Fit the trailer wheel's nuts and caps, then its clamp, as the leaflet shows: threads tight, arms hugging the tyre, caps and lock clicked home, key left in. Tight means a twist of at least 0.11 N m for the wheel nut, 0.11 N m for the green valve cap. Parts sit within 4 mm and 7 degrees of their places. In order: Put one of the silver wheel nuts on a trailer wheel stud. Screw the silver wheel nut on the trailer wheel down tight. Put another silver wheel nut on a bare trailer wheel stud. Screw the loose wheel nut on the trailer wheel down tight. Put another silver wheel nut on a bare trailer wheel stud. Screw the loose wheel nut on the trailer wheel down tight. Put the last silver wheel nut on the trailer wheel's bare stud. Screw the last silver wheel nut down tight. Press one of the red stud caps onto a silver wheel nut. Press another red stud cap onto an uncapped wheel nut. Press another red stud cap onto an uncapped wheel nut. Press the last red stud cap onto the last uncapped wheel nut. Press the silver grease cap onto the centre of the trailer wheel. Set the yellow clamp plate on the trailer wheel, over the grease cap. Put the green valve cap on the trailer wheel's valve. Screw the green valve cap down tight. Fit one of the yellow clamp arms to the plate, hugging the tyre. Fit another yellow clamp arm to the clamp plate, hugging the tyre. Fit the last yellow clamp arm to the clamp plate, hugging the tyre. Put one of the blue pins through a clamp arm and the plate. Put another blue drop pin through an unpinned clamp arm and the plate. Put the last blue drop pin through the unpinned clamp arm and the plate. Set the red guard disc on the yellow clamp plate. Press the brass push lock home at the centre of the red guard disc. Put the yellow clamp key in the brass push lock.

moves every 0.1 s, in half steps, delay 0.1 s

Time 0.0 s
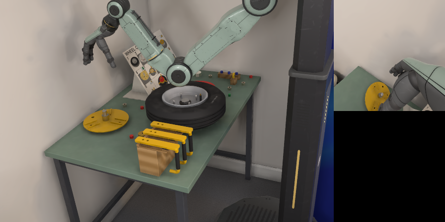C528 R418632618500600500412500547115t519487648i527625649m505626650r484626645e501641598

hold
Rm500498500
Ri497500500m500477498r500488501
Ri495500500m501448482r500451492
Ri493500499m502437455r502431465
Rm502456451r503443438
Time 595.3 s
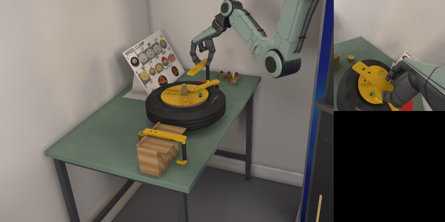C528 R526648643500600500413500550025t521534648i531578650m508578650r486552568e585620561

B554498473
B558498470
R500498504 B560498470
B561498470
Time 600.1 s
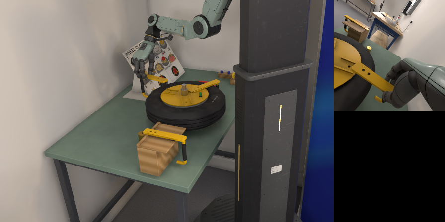C528 R457678681501600500439500421025t518533648i532577650m508578650r486552568e527607647

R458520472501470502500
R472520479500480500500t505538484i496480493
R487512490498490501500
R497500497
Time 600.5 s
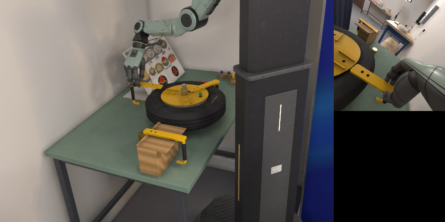C528 R449684676501600500455500411016t518539647i531574649m508575649r486552568e518600651

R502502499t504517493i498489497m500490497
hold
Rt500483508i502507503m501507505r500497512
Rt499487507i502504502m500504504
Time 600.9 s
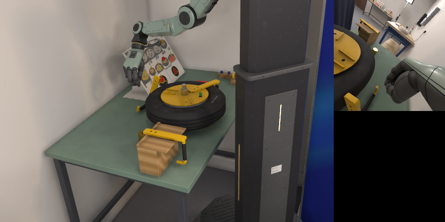C528 R448684676500600500456500410000t520556642i529565647m508564645r486552568e518599651

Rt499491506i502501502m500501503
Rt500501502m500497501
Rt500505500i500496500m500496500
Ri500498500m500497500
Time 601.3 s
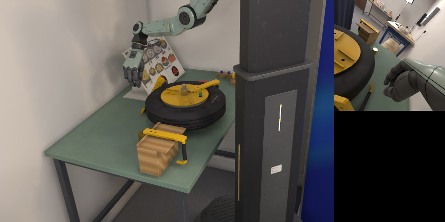C528 R448684676500600500456500410001t520546649i531568650m508565650r487549579e518600651

Rt499491502i500511503m499493495
Rt500471504i498531505m498484476
Rt501458502i492549500m499485454
Rt502460499i493538497m500496453
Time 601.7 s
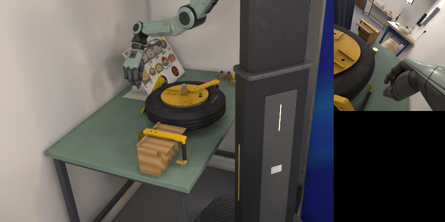C528 R448684676500600500456500410012t519536651i531582654m507555640r486549579e518600651

Rt500466495i494523495m502503472
Ri495511496
Rm501502496
Rm500502496
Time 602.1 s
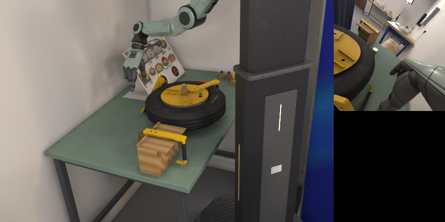C528 R448684676500600500456500410077t520489648i521620650m508550593r486549579e518600651

hold
Rm500501499
Rt500504501i499501500
R501494502496508502500t500508501i499498500
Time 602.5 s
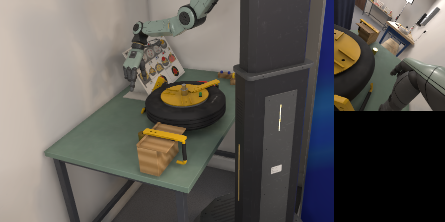C528 R448684676500600500456500410079t519488648i520620650m508552589r486549579e518600651

R502488504488518503500t500511501i499494500
R504484505484524504500t500511500i500491500
R508478508484524504500t500511500i500490500
R514476507484524504500t500510500i500490500
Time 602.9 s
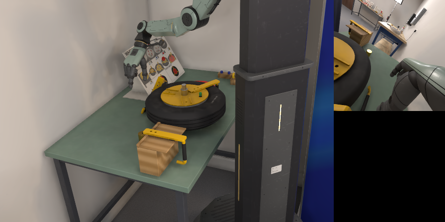C528 R449681676497600491444491418061t520501649i519611650m508552590r486549579e521601651

R517476508484526504500t500510500i500490500
R521476508484526504500t500511500i500490500
R526476511484524504500t500510500i500490500
R532480514483524505500t500510500i500490500
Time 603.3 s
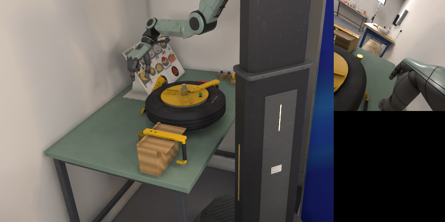C528 R453675678491598481430480432041t520514649i519598650m508552590r486549579e529606650

R536482517483526505500t500499500i500498500
R538484518484526504500t501511498i502487498m500500498r500500498
R542486517484524504500t500500499i500497500m499500500r500499500
R545490518484524504500t500503500i500498500m500500501r500500501
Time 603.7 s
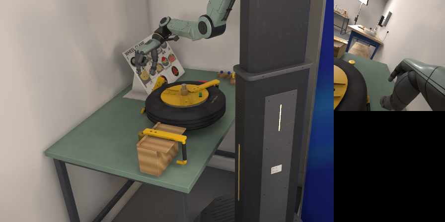C528 R460671681483594472419470449026t520524648i520586649m508552588r487549578e538611647

R545494520484524504500t500504500i500495499m500500501r500500501
R547496519484524504500t501519497i502481496m500500497r500501497
R545500518484524504500t499499500i499502500m500500501r500500501
R542504517484524504500t499496501i498508501m500500501r500500501
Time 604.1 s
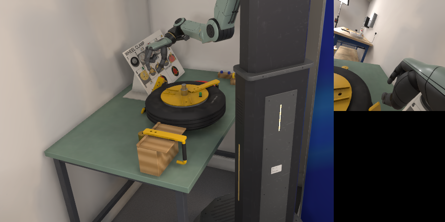C528 R471669686472589464412461472012t520533647i521577648m508552588r486549578e548615643

R541506515484526503500t499491502i498511502
R536510513486526502500
R533512510486524504500
R527514508484524504500
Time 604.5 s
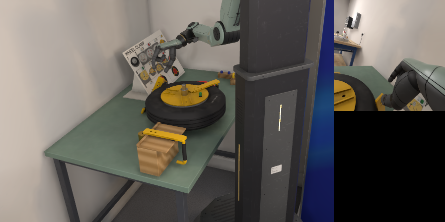C528 R478671688464585461410457492026t519525649i519588650m508552589r487549580e553617640

R522518506484524504500
R515518504484524504500
R511518500484526504500
R506520498486526504500
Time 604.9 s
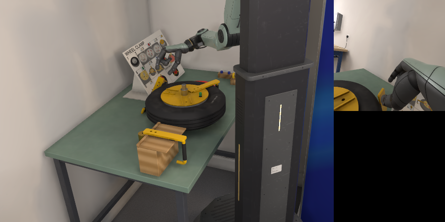C528 R482674689453578458412455514026t519524649i519588650m508552589r487549580e557619636

R502520495486524504500
R498518494491518504500
R495516493496508502500
R494510496
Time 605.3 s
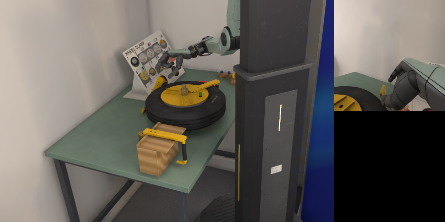C528 R482678688445573460417454531026t519524649i519588650m508552589r487549580e560620630

hold
hold
hold
hold
R491510495t500501500i500499500
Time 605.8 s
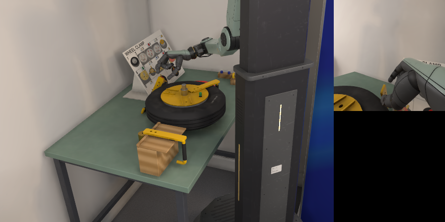C528 R481679688445573460417454531026t519524649i519588650m508552589r487549580e560620630

R483518492501500497500
R483518490
R487516490
R492514492
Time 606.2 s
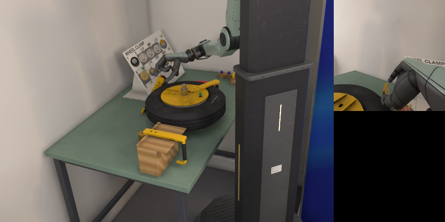C528 R478682686446574460416455531025t519525649i519587650m508552589r487549580e559620630

R494508496
R495504498
R497504497
hold
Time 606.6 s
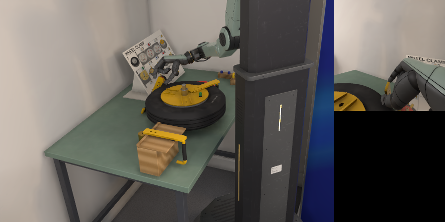C528 R477684685446574460416455531025t519526649i519587650m508552589r487549580e558620630

hold
Rt500501500i500498500
R499500498t501507499i501493499m500500499r500500499
Rt502519496i503480496m500500497r500500497
R498498501t503533490i505468490m500500496r500500496
Rt504537486i506465486m500500496
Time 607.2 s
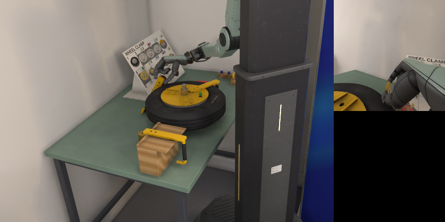C528 R477684685446574460416455531014t520532648i521579649m508552588r487549578e558620630

Ri506467486m500500496r500500497
Rt504538485i506465485m500500496r500500497
Rm500500496r500500497
Rm500500496r500501497
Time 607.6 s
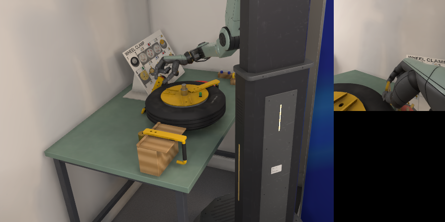C528 R477684685446574460416455531012t520534648i522578649m508552582r487549573e558620630

hold
Rm500501497r500501497
hold
Rm500501498r500501497
hold
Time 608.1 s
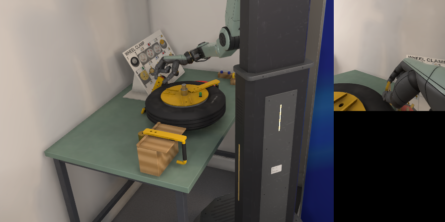C528 R477684685446574460416455531012t520534648i521578649m508554576r486551568e558620630

hold
hold
hold
R502498499
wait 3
R494490496499502494500
R483484492500506485500
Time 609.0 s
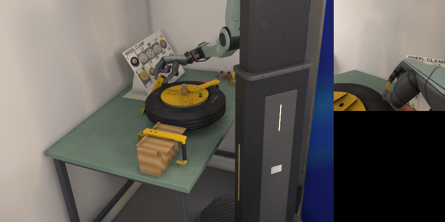C528 R477684685446574460416456531013t520534648i521578649m508554576r486551568e558620629

R477480492500508480500
R473478498499508477500
R472476501497512473500
R471472504497518473500
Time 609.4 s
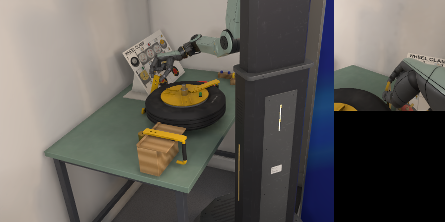C528 R472680684457582462412471537012t520534648i521578649m508554576r486551568e559621624

R473472509499522472500t506537485r500501500
R477474517499524472500
R481482521496524476500
R486488523496522480500
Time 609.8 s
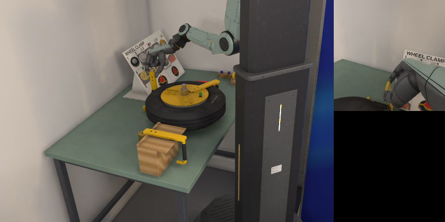C528 R466676687472590466416494554012t520534648i521578649m508554576r486552568e556622622

R492490521498520486500
R497494512501516491500
R496496502504508494500
R492494491507502495500
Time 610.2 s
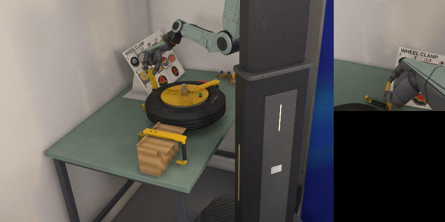C528 R465675690476592469422501563012t520534648i521578649m508554576r486552568e555621622

R486492482510500493500
R481492476513500490500
R477490471516500487500
R475488467518500486500
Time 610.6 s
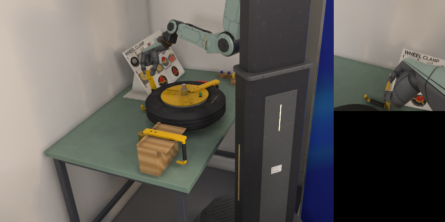C528 R462674686482596477423501563012t520534648i521578649m508554576r486552568e555622620

R474488465518498486500
R476490469516498487500
R484492483
hold
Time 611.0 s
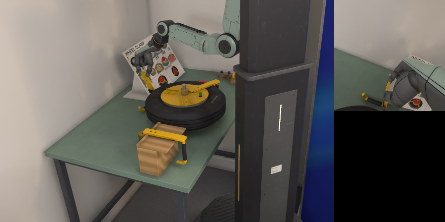C528 R456673680492599489422501563012t520534648i521578649m508554576r486552568e554622617

R500496500500500500500
R502496499
hold
hold
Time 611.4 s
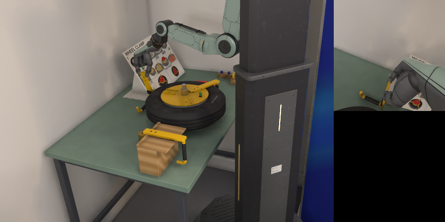C528 R456673680492599489422501563012t520534648i521578649m508554576r486552568e554622617

R500496500500494500500
R498494501503486501500
R496494500503478501500
R494494501500474500500
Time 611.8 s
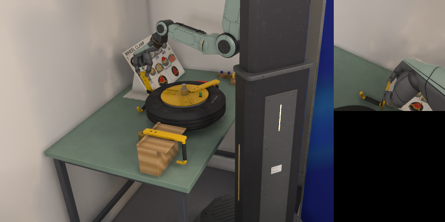C528 R456673680492599489418500557012t520534648i521578649m508554576r486552568e554622617

R492494501502470499500
R487492501502466499500
R487494501502464499500
R487492501502464499500
